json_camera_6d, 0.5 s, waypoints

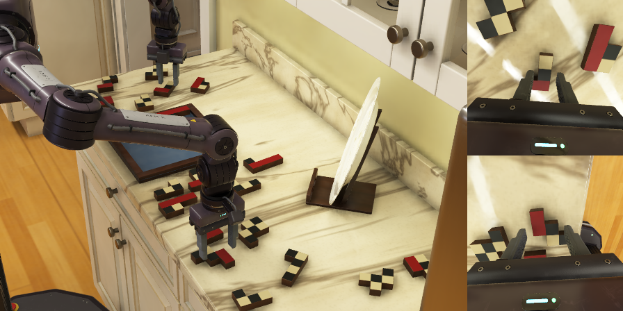R -34 200 1606, 0 83 56, -85 29 -44, 62. L -199 -229 2250, 0 84 55, 97 14 -21, 37. Base. Camera 1096, 0 -83 -55
{"right": {"position": [-0.034, 0.200, 1.606], "rotation": [0.532, 0.470, -0.704, -0.847, 0.295, -0.443], "gripper": 0.062}, "left": {"position": [-0.199, -0.229, 2.250], "rotation": [0.254, -0.531, 0.808, 0.967, 0.144, -0.210], "gripper": 0.037}, "base": [0.000, 0.000, 0.000]}

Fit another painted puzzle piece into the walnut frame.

{"right": {"position": [-0.035, 0.213, 1.615], "rotation": [0.532, 0.471, -0.703, -0.847, 0.294, -0.444], "gripper": 0.035}, "left": {"position": [-0.200, -0.215, 2.259], "rotation": [0.254, -0.531, 0.808, 0.967, 0.145, -0.209], "gripper": 0.011}, "base": [0.000, 0.000, 0.000]}
